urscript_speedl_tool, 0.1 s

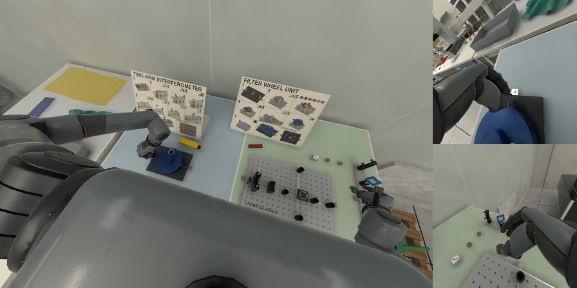R 566 586 106, 8 77 63, 99 0 -13, 29, tips 17 24 124, 26 69 125, 6 70 124, -13 41 67. L -338 691 310, 0 100 1, 95 0 31, 9, tips 21 -33 123, 24 -55 122, 6 -63 126, -14 -43 56. Base. Head 17 62. Camera 748, 0 88 47, 100 0 0

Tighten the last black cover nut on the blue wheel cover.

speedl(in_tool([0.000, 0.000, 0.000, 0.00, 0.00, 0.00]), a=5) # right
rq_move(178) # right
set_thumb([0.000, 0.000, 0.000]) # right
set_index([0.000, 0.000, 0.000]) # right
set_middle([0.000, 0.000, 0.000]) # right
set_ring([0.000, 0.000, 0.000]) # right
speedl(in_tool([0.003, 0.013, 0.003, -0.05, 0.02, -0.09]), a=5) # left
rq_move(223) # left
set_thumb([-0.005, 0.009, -0.009]) # left
set_index([0.000, 0.000, 0.000]) # left
set_middle([0.000, -0.015, -0.007]) # left
set_ring([0.000, 0.000, 0.000]) # left
set_base([0.000, 0.000, 0.00])
set_head([0.00, 0.00])
